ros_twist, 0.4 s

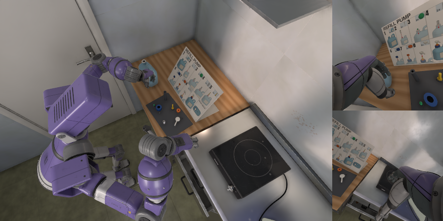R 490 -248 1157, 0 0 -100, 100 0 0, 96, tips 15 -12 123, 21 106 124, 4 106 125, -13 107 122. L 517 236 993, 1 0 -100, -78 -63 -1, 39, tips 15 -20 124, 24 -73 126, 6 -74 125, -10 -40 66. Base. Camera 385 -422 1870, 15 44 -88, 92 -40 -5

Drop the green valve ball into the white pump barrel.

right_twist: {linear: {x: 0.000, y: 0.000, z: 0.000}, angular: {x: 0.00, y: 0.00, z: 0.00}}
right_gripper: {position: 0.096}
right_thumb: {thumb_x: 0.000, thumb_y: 0.000, thumb_z: 0.000}
right_index: {index_x: 0.000, index_y: 0.000, index_z: 0.000}
right_middle: {middle_x: 0.000, middle_y: 0.000, middle_z: 0.000}
right_ring: {ring_x: 0.000, ring_y: 0.000, ring_z: 0.000}
left_twist: {linear: {x: -0.032, y: -0.114, z: -0.164}, angular: {x: 0.01, y: 0.01, z: 0.16}}
left_gripper: {position: 0.039}
left_thumb: {thumb_x: 0.000, thumb_y: 0.000, thumb_z: 0.000}
left_index: {index_x: 0.000, index_y: 0.000, index_z: 0.000}
left_middle: {middle_x: 0.000, middle_y: 0.000, middle_z: 0.000}
left_ring: {ring_x: 0.000, ring_y: 0.000, ring_z: 0.000}
cmd_vel: {linear: {x: 0.000, y: 0.000}, angular: {z: 0.000}}
